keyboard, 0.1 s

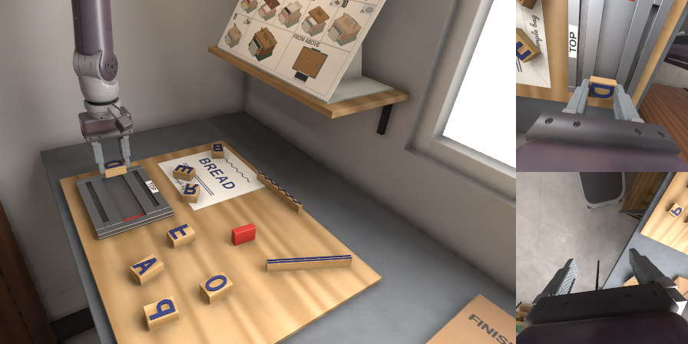R -213 227 70, 0 100 0, 41 0 91, 94. L -299 441 690, 0 100 -1, -83 -1 -55, 45. Base. Camera 514, 3 54 84, 100 -6 0

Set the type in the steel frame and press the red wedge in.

L> x12
